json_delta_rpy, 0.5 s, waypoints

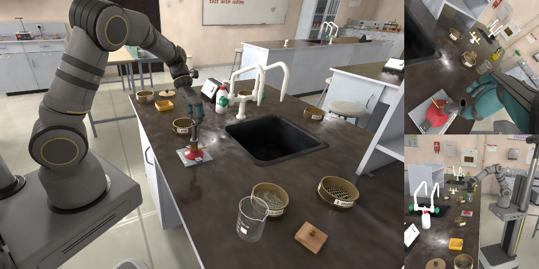R 450 -60 160, 1 2 -100, -31 -95 -2, 32, tips 13 17 105, 20 61 106, 5 62 106. Camera -61 -490 503, 68 52 -52, 62 -78 2

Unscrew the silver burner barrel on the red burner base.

{"arm": {"position": {"x": -2.1, "y": 0.6, "z": -13.4}, "rotation": {"roll": -1.0, "pitch": 0.4, "yaw": -50.3}, "thumb": {"thumb_x": 0.1, "thumb_y": -0.2, "thumb_z": 0.0}, "index": {"index_x": 0.0, "index_y": 0.1, "index_z": 0.0}, "middle": {"middle_x": 0.0, "middle_y": 0.1, "middle_z": 0.0}}}
